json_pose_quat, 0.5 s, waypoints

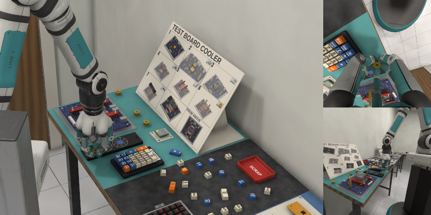R 333 -206 54, 1 -1 -100, 74 68 0, 15, tips 0 -15 146, 14 -5 147, 9 13 146, -10 13 146, -15 -4 146. Base. Camera -953 -409 1085, 83 1 -56, 3 -100 4
{"arm": {"position": [0.333, -0.206, 0.054], "rotation": [0.005, 0.402, 0.916, -0.003], "gripper": 0.015, "thumb": [0.000, -0.015, 0.146], "index": [0.014, -0.005, 0.147], "middle": [0.009, 0.013, 0.146], "ring": [-0.010, 0.013, 0.146], "little": [-0.015, -0.004, 0.146]}, "base": [0.000, 0.000, 0.000]}

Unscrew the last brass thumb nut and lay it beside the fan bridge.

{"arm": {"position": [0.320, -0.211, 0.018], "rotation": [-0.001, 0.484, 0.875, 0.000], "gripper": 0.001, "thumb": [-0.001, -0.006, 0.142], "index": [0.003, -0.001, 0.141], "middle": [0.000, 0.004, 0.140], "ring": [0.000, 0.003, 0.139], "little": [-0.001, -0.003, 0.139]}}
